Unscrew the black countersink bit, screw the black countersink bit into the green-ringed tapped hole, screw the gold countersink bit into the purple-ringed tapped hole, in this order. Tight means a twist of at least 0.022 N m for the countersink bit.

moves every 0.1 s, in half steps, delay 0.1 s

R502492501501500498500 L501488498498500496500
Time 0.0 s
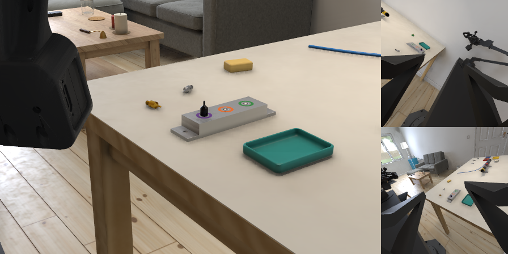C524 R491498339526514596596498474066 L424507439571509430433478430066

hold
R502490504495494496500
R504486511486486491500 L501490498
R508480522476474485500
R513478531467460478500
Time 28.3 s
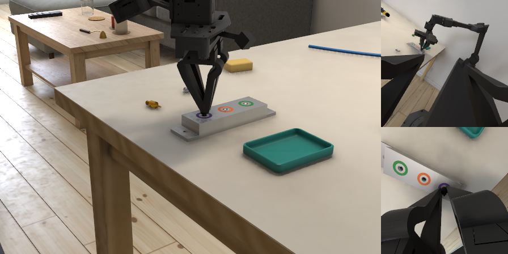C524 R506558406502600502496502400009 L425507439571509430433478429066

R506474508505362491500
R506472508505366491500
R505472509505380491500
R505472509505400494500
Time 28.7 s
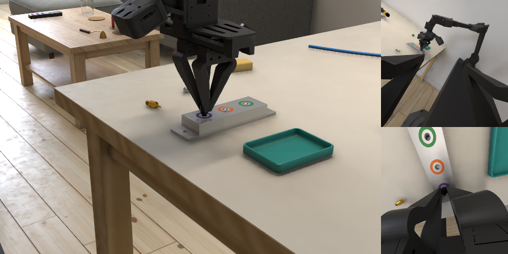C524 R506558406502600502568500427009 L425507439571509430433478429066

R505472509507434495500
hold
hold
hold
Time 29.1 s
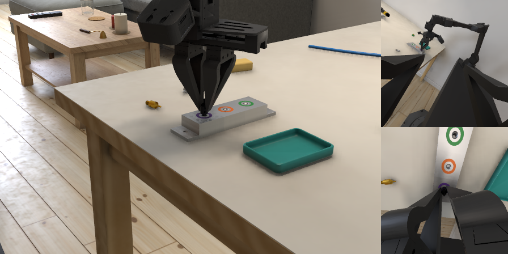C524 R506558405502600502586499449009 L425507439571509430433478429066

R505472509508500496513
hold
hold
hold
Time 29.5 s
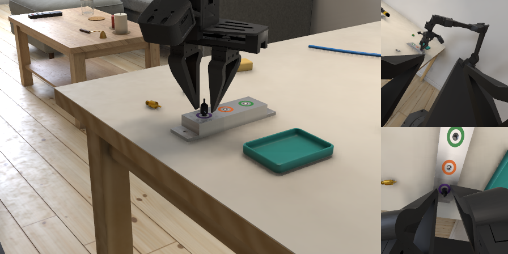C524 R506558406502600503586500449022 L425507439571509430433478429066

R503472505507526498500
R503470505507574501500
R503466505510618503500
R503464505510642503500
R505462507512646505500
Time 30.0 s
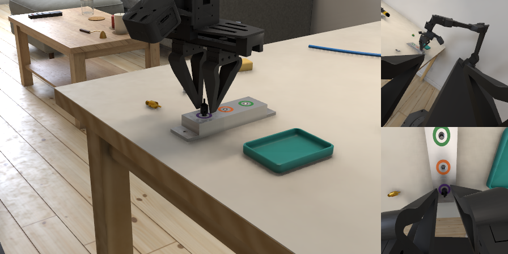C524 R506558406502600503556501417022 L425507439571509430433478429066

R505462507512648505500
R505462507512648505500
R505462507512648505500
R505462507512648505500
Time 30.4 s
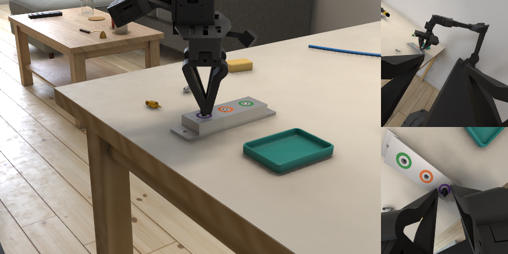C524 R506558406502600503473504404022 L425507439571509430433478429066

R505462507512648505500
R505462507512650505500
R505462507512650505500
R505462507512650505500
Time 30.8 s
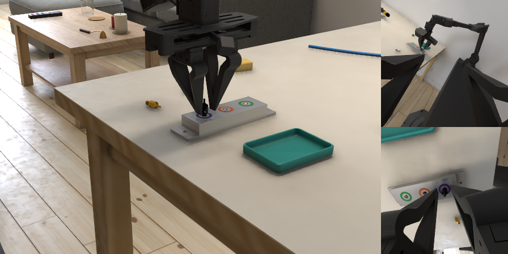C524 R506558406502600503409503459022 L425507439571509430433478429066

R505462507512648505500
R505462507512648505500
R505462507512648505500
R505462507512648505500
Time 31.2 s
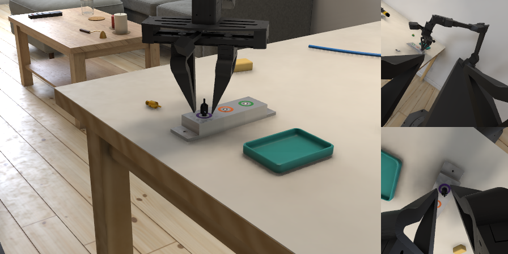C524 R506558406502600503410501544022 L425507439571509430433478429066

R505462507512648505500
R503462505512648505500
R503462505512648505500
R503462505512648505500
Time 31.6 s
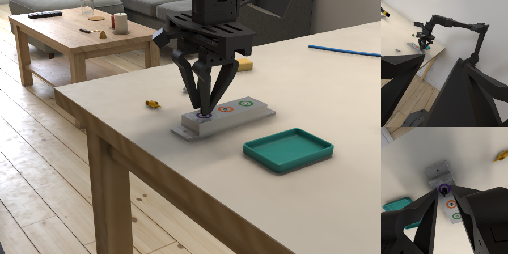C524 R506558406502600503476498597022 L425507439571509430433478429066

R503462505512648505500
R503462505512650505500
R503462505512650505500
R503464505512648505500
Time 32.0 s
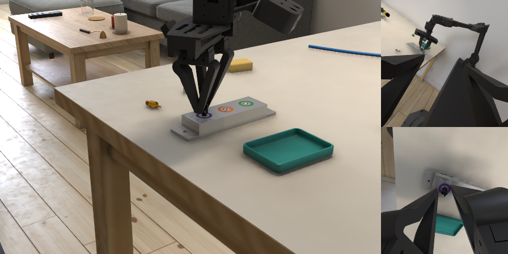C524 R506558406502600503559496580022 L425507439571509430433478429066

R503464505512648505500
R505464507512638505500
R505464507513620503500
R505464507512586502500
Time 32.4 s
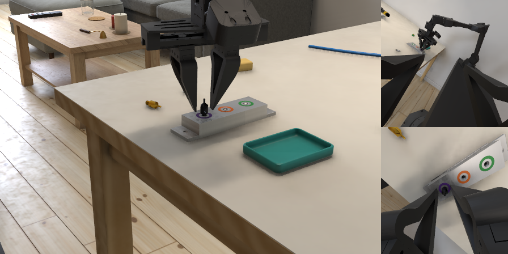C524 R506558405502600503600497509022 L425507439571509430433478429066

R505464507510548500500
hold
hold
R505464507508502496478
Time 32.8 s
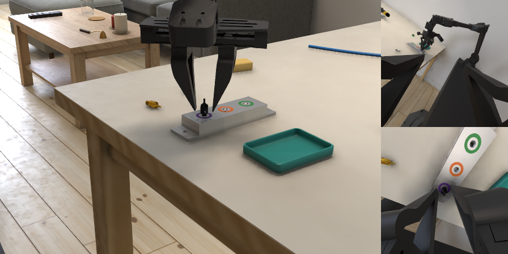C524 R506558405502600503598499480022 L425507439571509430433478429066

hold
hold
hold
R505464507508494496500
R505468509505452494500
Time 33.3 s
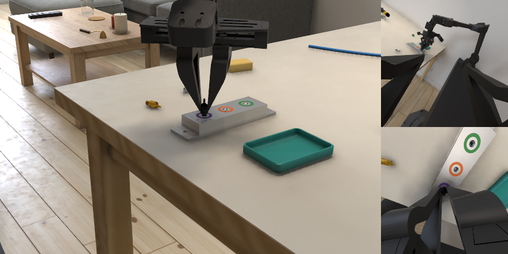C524 R506558405502600503598499480008 L425507439571509430433478429066

R507472511502402494500
R507472511502366491500
R507472511502354491500
R507472511502352491500
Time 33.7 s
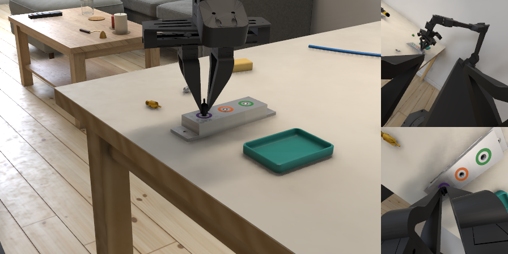C524 R507558405502600503594497534008 L425507439571509430433478429066

R507472511502352491500
R507472511502352491500
R507472511502352491500
R505472512500352490500
